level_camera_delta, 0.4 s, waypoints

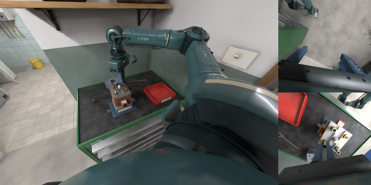R -93 284 420, 0 100 0, -35 0 -94, 12. L -521 188 -157, 0 100 0, -70 0 -72, 110. Base. Head -46 42. Camera 463, 0 67 74, 100 0 0

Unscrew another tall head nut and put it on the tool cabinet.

R497478501501499500497 L500500500 B500500500 E500500
